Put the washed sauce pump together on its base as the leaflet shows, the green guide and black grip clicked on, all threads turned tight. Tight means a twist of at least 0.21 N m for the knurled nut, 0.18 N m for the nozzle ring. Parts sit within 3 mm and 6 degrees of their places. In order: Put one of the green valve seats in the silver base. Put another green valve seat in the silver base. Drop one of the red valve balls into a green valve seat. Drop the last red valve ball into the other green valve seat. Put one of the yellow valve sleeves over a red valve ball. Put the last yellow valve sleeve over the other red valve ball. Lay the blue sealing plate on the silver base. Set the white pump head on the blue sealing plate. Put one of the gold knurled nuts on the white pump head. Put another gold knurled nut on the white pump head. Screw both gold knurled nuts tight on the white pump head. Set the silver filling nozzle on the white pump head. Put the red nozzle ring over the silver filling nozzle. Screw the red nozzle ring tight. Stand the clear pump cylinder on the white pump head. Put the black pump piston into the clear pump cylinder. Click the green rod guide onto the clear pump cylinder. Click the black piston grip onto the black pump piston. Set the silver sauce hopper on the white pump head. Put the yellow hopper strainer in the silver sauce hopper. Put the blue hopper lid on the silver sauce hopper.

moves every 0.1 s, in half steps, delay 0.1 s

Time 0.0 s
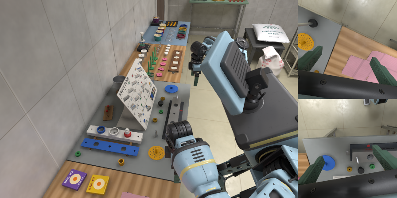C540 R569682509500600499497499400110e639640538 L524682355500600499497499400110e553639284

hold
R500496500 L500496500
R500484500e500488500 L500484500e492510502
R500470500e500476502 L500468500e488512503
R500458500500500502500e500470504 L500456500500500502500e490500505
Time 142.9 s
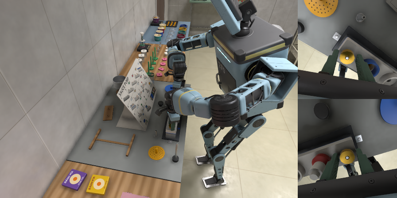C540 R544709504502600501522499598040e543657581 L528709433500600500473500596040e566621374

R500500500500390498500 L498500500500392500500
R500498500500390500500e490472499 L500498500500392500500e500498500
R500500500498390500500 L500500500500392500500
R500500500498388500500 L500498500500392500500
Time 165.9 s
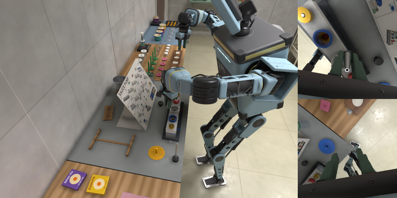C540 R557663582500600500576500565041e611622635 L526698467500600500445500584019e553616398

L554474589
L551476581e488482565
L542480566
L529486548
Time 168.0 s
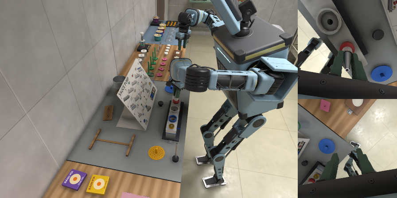C540 R557663582500600500576500565041e611622635 L540699489500600500445500584019e548616416

L500502500500500500510
hold
hold
hold
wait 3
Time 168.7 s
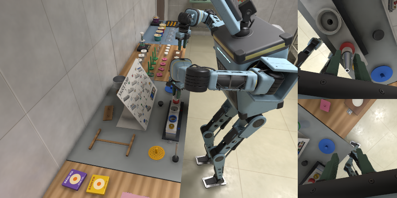C540 R557663582500600500576500565041e611622635 L540699489500600500445500584029e548616416

hold
R468512498500498498512 L500470500
R434524498498500498500 L500438500e508460496
R412534497496500496500 L500414498e512448493
R402536496496500496500 L502404494500498500500e515446485
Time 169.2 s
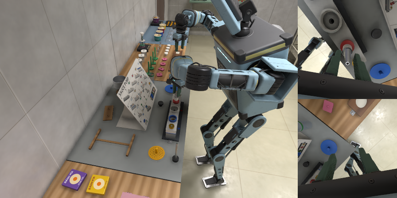C540 R548666582501600499576500565053e601625634 L540690489500600500445500584029e550609415

R399538494496500496500 L509402481500494500500e520444473
R397536494496500496500 L516408465500492500500e525446458
R398538496496500496500 L522424442500492500500
R400538496496500498500 L529446424500492498500
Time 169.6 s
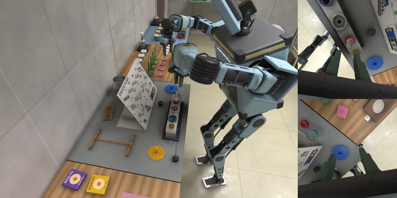C540 R526674581505600495576499565053e582632629 L542670483499600500441499581029e555598406

R397538494494502498500 L535468412500492498500
R397538494494502498500 L536484406498492500500e545488411
R400540496496500496500 L538496403498492500500e550492409
R400542496496500496500 L538500403500492498500e556502408
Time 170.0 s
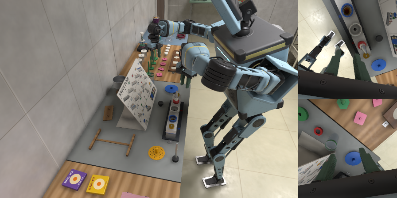C540 R507682580507599492576500565053e570637622 L548664467500600500437500578029e562596391

R404552496496500498500 L538502401500492498500e564510408
R413562493496500498500 L538498401498492500500
R445582485496500498500 L540502403498492500500
R470592474496502498500 L538500403500494500500
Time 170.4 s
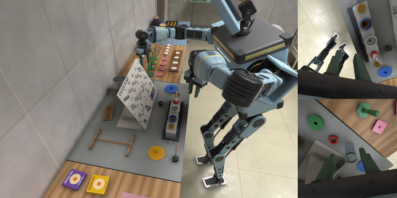C540 R486695579511599488576499565053e553644605 L558664443500600500432500573029e580599366

R485590457496502498500 L538500403500494500500
R488580443496500498500 L538500403498492498500e602536430
R489564445496500498500 L538502403498492498500e608538439
R491546454 L540502401498492500500
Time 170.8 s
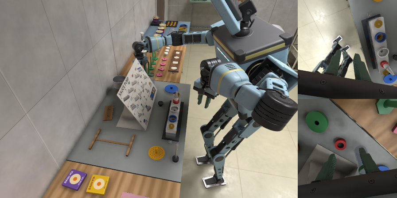C540 R483712571513598485576500565053e550650598 L565663425500600500429499570029e597605354

R494522474 L540498401498492500500
R500510492500500500500 L540500401498492498500
L538500403500492500500
L536500406500492500500
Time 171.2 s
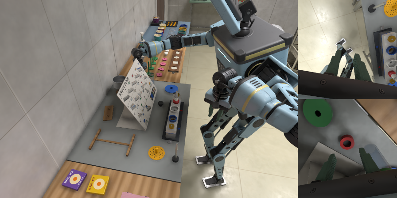C540 R482718564513598485576500565053e548653593 L574663404500600500425500566029e622618344

L535500412498492500500
L529500424498494498500
L517500455498496498500
hold
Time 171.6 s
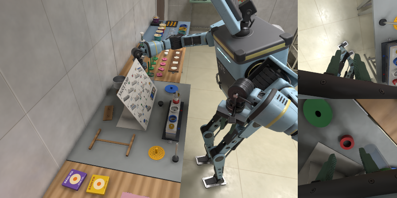C540 R482718565513598484576500565053e548653593 L582664384500600501421500561029e645632345

hold
hold
R500526502
R500554504
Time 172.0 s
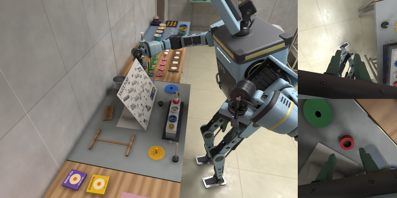C540 R482718565513598484576500564053e548653593 L582664384500600500421500561029e644632345

R500562502
R498546500
R500526500
hold
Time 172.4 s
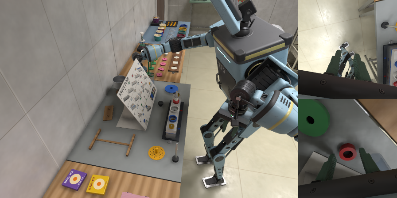C540 R481730565513598484576500564053e547658589 L581664384500600500421500561029e644632345

hold
R500500500500500500478
hold
R500500500
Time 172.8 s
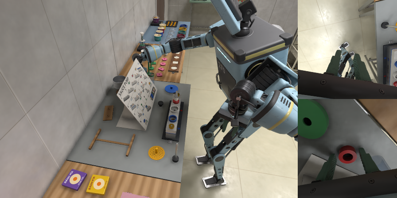C540 R482730565513598484576500565038e547658589 L582664384500600500421500561029e644632345

hold
hold
R500500500500500500493
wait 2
R500470506
R503440516500496500500
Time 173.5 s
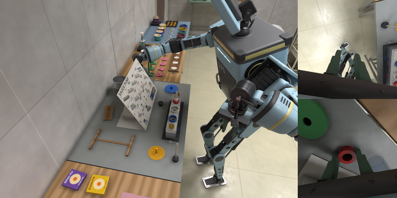C540 R482728566514598485576500565037e548657591 L581664384500600500421500561029e644632345

R508420538500490500500
R513418553500486500500
R511410555500484500500 L500500500
R511404547500484498500
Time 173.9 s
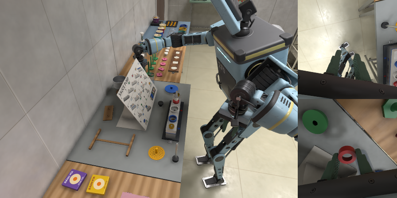C540 R483713574514598486571500570037e550651598 L582664384500600500421500561029e644632345

R510400529500484498500
R511400509500484500500
R522416475500482500500
R537434444500482500500
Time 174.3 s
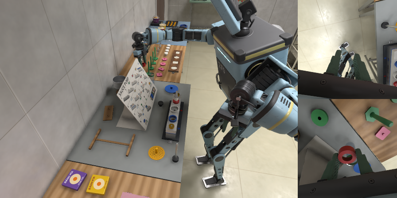C540 R487690577516598488561500579037e552641604 L582664384500600500421500561029e644632345

R547460423500484498500
R551478413500484498500
R554494408500484500500
R554500408500484500500
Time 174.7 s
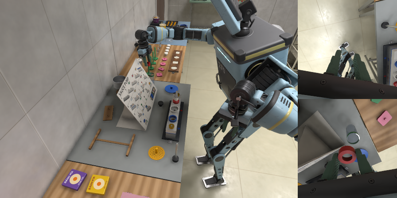C540 R497684559517598490550500586037e552641605 L582664384500600500421500561029e644632345

R554502408500484498500e489504485
R552500409500484498500
R552498409500484500500e480496475
R554502408500484500500e476492469
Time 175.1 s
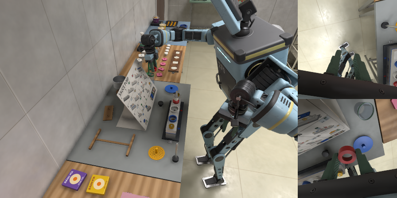C540 R508684541519598492541499591037e550642602 L582663384500600500421500561029e644632345

R554500406498484500500e474496464
R552500409498484500500
R552500409500484500500
R552500409500484500500
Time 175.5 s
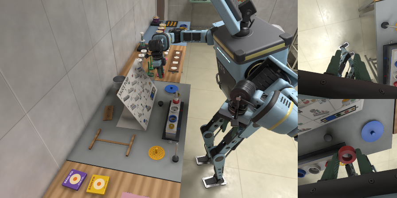C540 R521684519519598495528500596037e543642591 L582663384500600500421500561029e644632345

R554500408500484498500
R554500408498484498500e472492432
R553500411498484500500e474480430
R549500417500484500500e477486427
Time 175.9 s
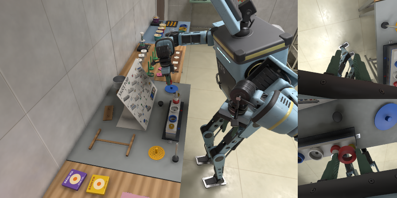C540 R533684500520598497516500599037e537641576 L581663384500600500421500561029e644632345

R542502429500486500500
R531502446500490500500
R516500471
hold
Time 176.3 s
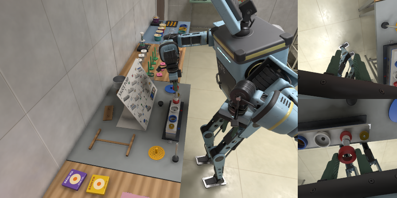C540 R539684488521598499509499600037e534641566 L582664384500600500421500561029e644632345

hold
hold
R504508502
R508520503498500498500
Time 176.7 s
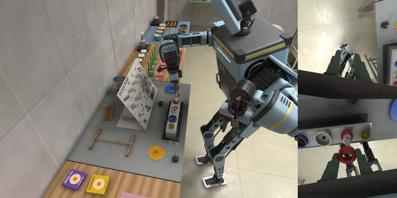C540 R540685488521598499509500600037e534641565 L582664384500600500421500561029e644632345

R508530503
R502536502
R500542500
R500544500
